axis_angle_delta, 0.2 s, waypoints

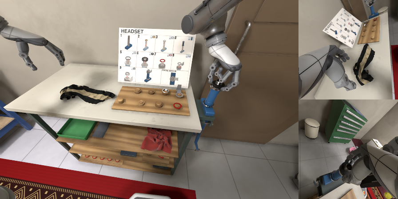R 543 -237 132, -1 0 -100, -76 -64 0, 42, tips 14 21 134, 27 79 136, 7 78 136, -12 46 60. L 555 482 176, 0 0 -100, -64 77 0, 81, tips 11 -2 134, 25 -100 136, 7 -100 135, -11 -100 131. Base. Head 5 42. Camera 137 9 390, 74 6 -67, 9 -100 0

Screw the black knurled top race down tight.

right position: 0.0 -0.1 0.1; rotation: 0.00 -0.02 1.00 23.0; gripper: 4.2; thumb: 0.0 0.0 0.0; index: 0.0 0.1 0.0; middle: 0.0 0.0 0.0; ring: 0.0 0.0 0.0
left position: 0.0 0.0 0.0; gripper: 8.1; thumb: 0.0 0.1 0.0; index: 0.0 0.0 0.0; middle: 0.0 0.0 0.0; ring: 0.0 0.0 0.0
base: 0.0 0.0 0.0
